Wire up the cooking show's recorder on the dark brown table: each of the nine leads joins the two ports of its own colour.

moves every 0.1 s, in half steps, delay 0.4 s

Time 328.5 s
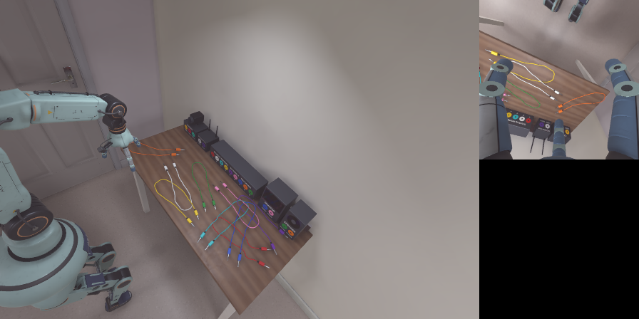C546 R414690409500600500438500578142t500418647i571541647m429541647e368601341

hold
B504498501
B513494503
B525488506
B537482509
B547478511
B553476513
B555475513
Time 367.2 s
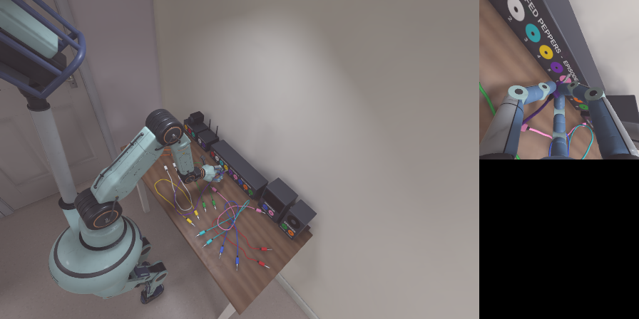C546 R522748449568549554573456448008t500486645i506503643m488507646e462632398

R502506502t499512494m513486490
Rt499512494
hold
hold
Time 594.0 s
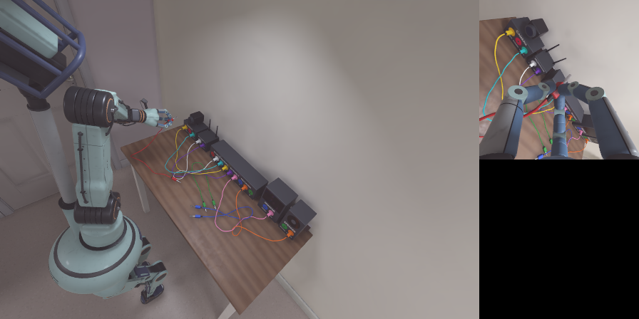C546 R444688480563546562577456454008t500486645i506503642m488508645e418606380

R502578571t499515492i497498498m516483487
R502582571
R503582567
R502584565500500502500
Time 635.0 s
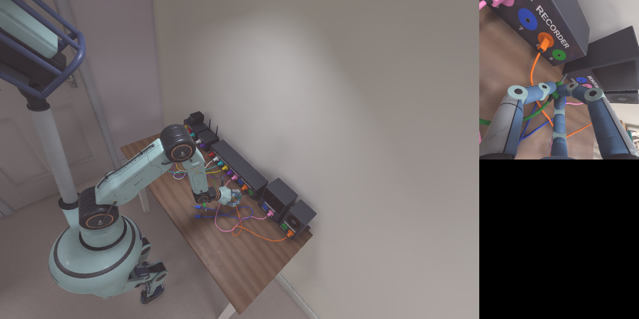C546 R549750413578550537560457432006t500486645i504502642m488507645e478636382

R510512508502488500500t499517490i498498499m518480483
R505504503t499513493i503500502m514483488
R502500502500498500500t499514493m515483487
Rt499516492
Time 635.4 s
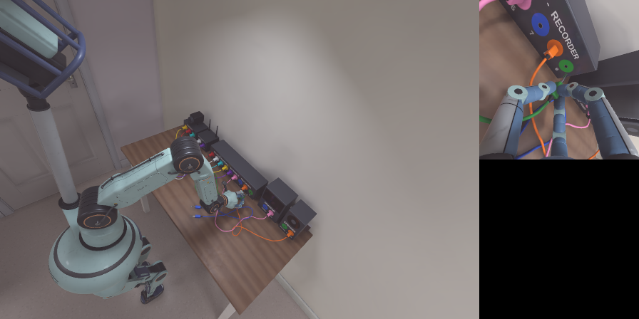C546 R555755417568548556573456448006t500486645i504502642m488507645e486643377

R500500500t499516491i501500500
hold
R500500502498500502500
R505500505495500505500
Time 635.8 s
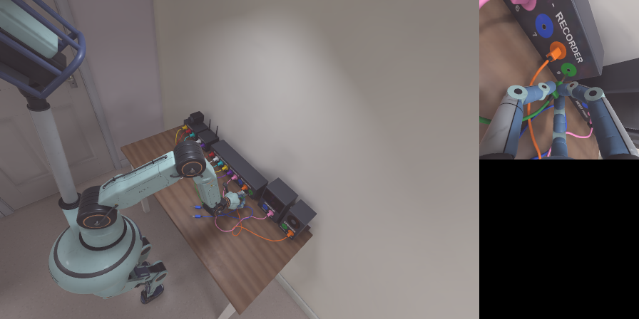C546 R556757418565547560576456452007t500486645i506502643m488507645e487646376

R508498508492500508500
R510498508490500510500
R510498508494502508500
R510500508
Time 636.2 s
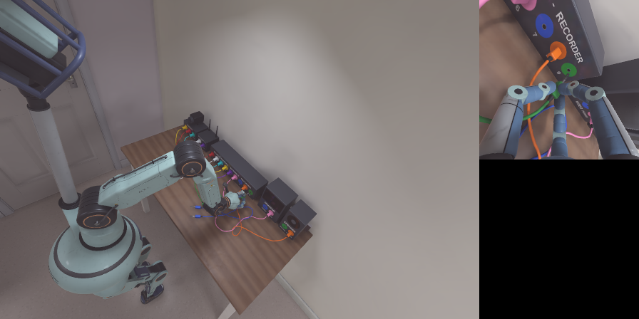C546 R556757418565548559576456452008t500486645i507503643m488508645e487645376

R510502510498500502500
R510500510t499515491i499500500m514482487
R513500511500500500500
R515500513t499512494i493497495m512486491
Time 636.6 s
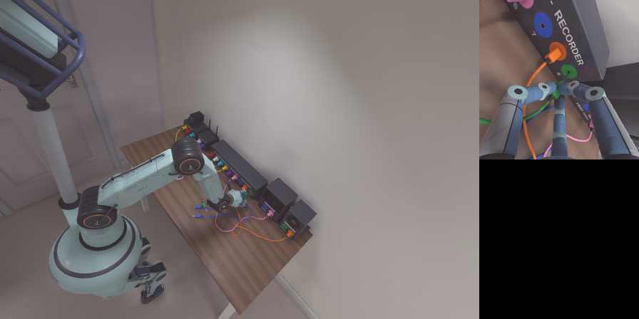C546 R558757420562555556578458454008t500486645i507503643m489508645e485643377

R518500515t499508496i500501499m508489494
R518500516t499511495i497499498m511487492
R521498520t499513493i495498497m513486490
R523500521t499515492i490495494m516485488
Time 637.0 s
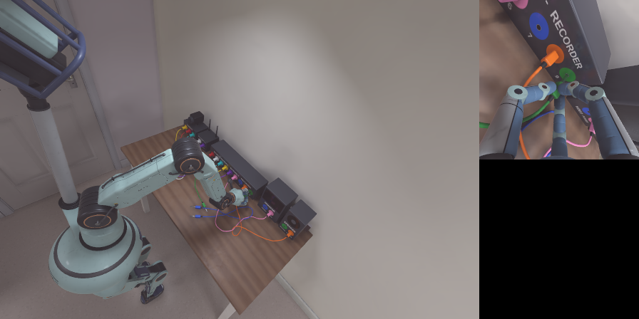C546 R560757422562556556579459455007t500486645i507503643m488508645e486644378

R526500523t499517491i490495494m518484486
R521502520t499519490i489494492m521483484
Rt499519489i488493491m522483483
R513502513t500518490i486492490m524487484
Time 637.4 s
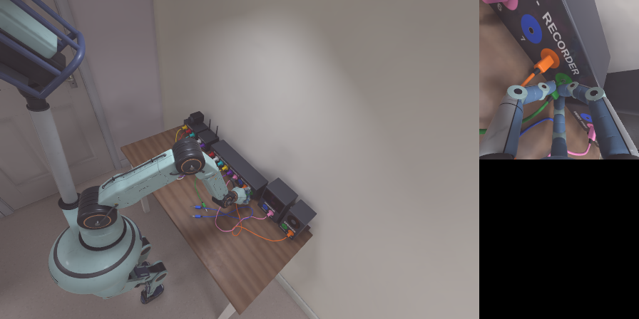C546 R563757425561556555579459454007t500486645i505503641m487507645e486646379

hold
hold
R510502510
R506502507
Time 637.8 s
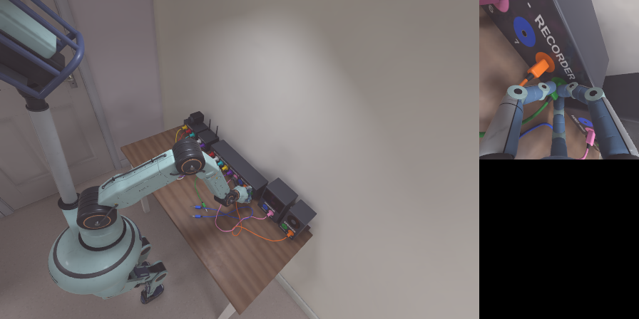C546 R565757427561556555579459455006t500486645i504502641m487507645e486647380

R500502502
R498502498
R498502498
hold
Rt500512494i492495494m516488489
Rt500511495i493496495m515489490
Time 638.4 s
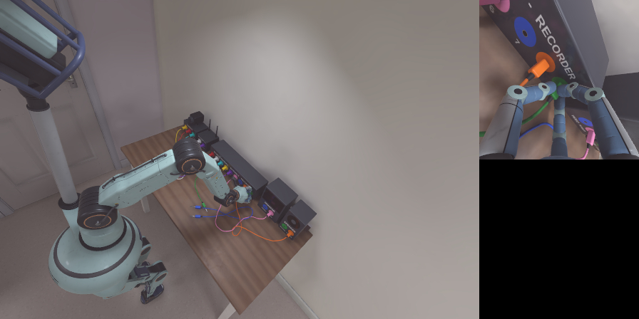C546 R565757426562556556579459454006t500486645i504502641m488508645e486646380

Rt500508496i494497496m512491493
Rt500503499i498499499m504497498
R498498498t500499500i501500500m499500500
R492486494500502500500t500497500i503502500m497501500
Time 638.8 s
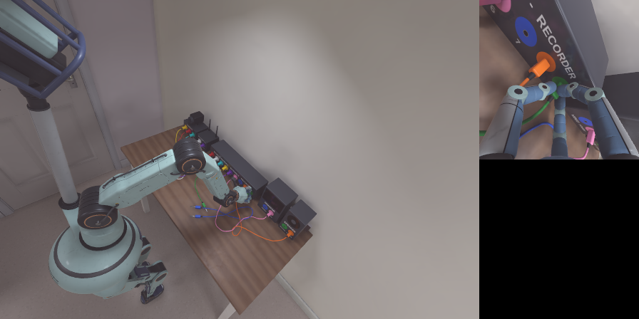C546 R565757426562555556579458454006t500486645i504502641m488508645e486646380

R487472489500504500500t500495499i505503500m496502499
R480458486498512502500
R476452485498520502500t500498500i506504502m497501500
R471452488498528502500t500498501i508505504m497501501
R462456488497536505500t500498501i508505504m497501501
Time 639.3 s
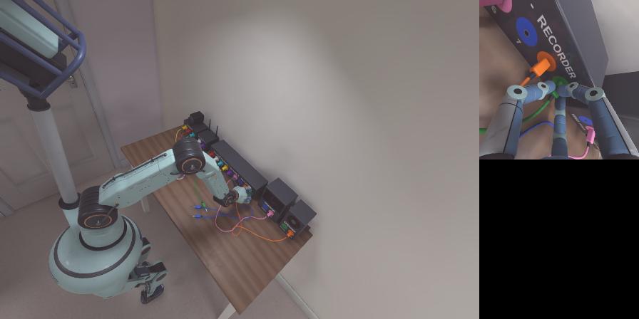C546 R564756426562556555578459454010t500484646i505503641m486510646e486645379

R455462492497538505500t500497501i507504503
R452466494497538505500m498500501
R450472497499538504500i503502502
R448476497499536504500i502501501
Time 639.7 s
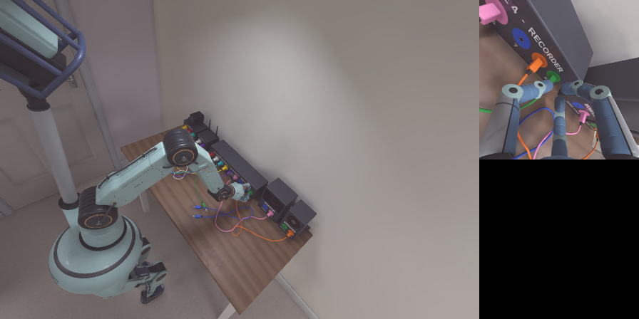C546 R560748423567557548574459446018t500481645i510506642m483511645e478635380

R444478498499538504500
R443480501499538504500
R443486501499540504500
R442492499499540504500
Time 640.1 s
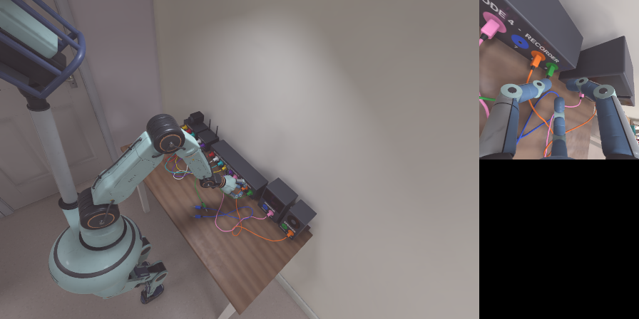C546 R549739420576560525555461426028t500478646i518511646m480511646e466626384

R444498498499538506500
R444504498501538506500
R444510498501538504500
R444514498499538504500
